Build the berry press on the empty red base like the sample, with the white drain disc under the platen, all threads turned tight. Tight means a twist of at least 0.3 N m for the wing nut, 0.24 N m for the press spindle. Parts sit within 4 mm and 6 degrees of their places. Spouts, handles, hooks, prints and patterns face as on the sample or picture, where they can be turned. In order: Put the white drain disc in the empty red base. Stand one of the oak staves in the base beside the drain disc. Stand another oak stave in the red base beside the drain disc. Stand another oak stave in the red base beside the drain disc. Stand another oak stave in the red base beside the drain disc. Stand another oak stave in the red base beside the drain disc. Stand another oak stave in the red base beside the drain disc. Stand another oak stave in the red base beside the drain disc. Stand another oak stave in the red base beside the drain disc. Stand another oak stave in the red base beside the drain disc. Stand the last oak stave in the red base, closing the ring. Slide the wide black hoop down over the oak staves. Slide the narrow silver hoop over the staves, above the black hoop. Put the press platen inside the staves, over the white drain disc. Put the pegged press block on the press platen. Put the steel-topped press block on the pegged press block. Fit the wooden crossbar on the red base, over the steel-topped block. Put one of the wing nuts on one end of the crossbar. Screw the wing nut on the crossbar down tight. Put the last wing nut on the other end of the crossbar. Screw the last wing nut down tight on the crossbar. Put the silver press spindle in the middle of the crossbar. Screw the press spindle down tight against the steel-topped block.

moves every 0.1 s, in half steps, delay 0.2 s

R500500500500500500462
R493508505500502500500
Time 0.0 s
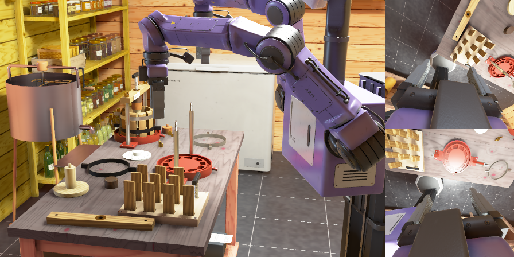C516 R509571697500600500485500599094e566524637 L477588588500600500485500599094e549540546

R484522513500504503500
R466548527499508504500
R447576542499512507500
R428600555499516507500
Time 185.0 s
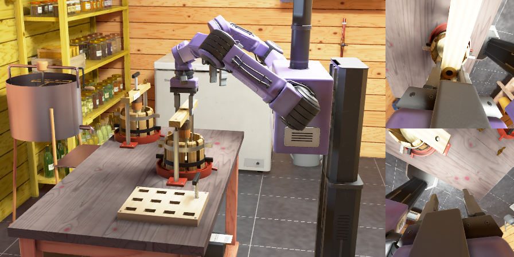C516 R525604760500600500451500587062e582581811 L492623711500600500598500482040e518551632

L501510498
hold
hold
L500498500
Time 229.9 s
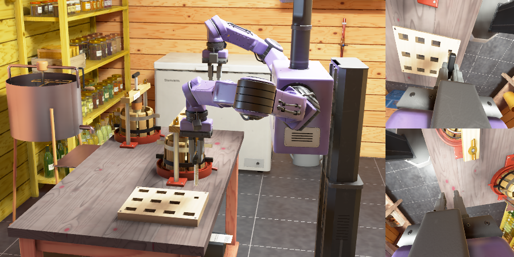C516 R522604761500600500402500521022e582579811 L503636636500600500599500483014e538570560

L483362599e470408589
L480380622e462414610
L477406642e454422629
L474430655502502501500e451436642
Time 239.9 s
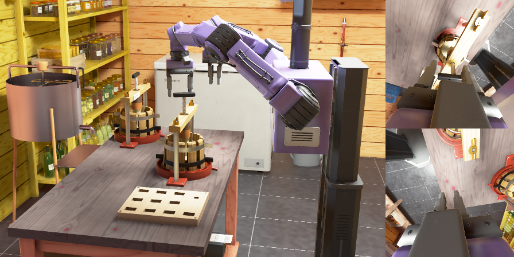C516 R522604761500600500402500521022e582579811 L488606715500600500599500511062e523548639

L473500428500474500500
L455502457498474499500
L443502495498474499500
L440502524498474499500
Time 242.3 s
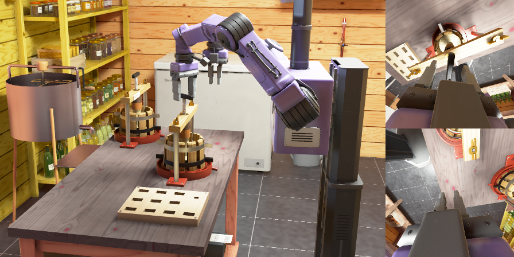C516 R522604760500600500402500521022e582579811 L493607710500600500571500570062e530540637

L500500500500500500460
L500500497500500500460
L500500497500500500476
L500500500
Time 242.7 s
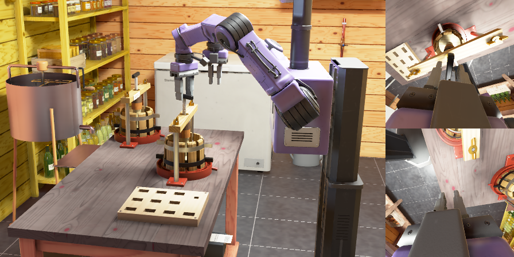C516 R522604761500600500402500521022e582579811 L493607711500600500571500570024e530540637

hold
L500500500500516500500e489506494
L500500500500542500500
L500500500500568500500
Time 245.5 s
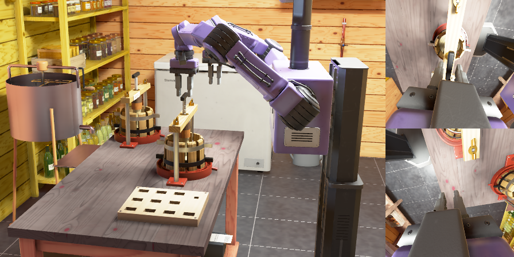C516 R522604761500600500402500521022e582579811 L493603710500600500597500476030e522546631

L564458380e535466375
L562470383e537476379
L549488409
L537504437
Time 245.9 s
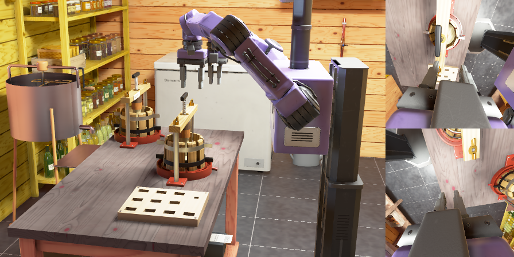C516 R522604761500600500402500521022e582579811 L501594695499600500597501476066e527539615

L519512466
L510510485
hold
hold
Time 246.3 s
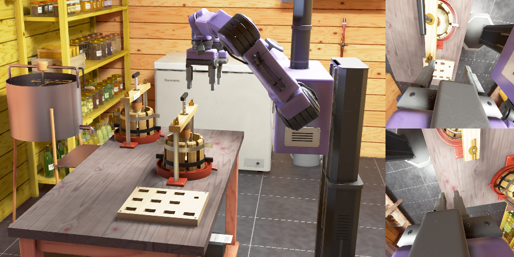C516 R522604761500600500402500521022e582579811 L508593682499600500597501476070e531538602

hold
hold
hold
hold
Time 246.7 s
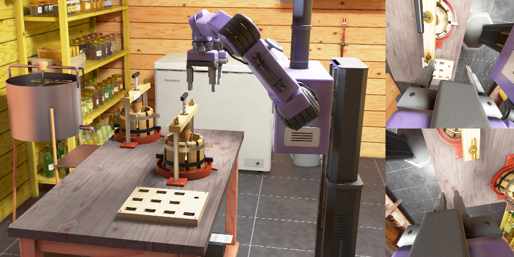C516 R522604761500600500402500521022e582579811 L508593682500600500597500477070e531538601

hold
hold
hold
hold
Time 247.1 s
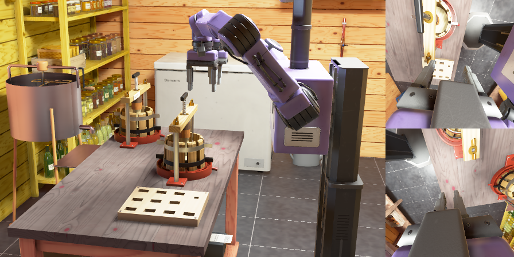C516 R522604761500600500402500521022e582579811 L508593682500600500597500477070e531538601

done
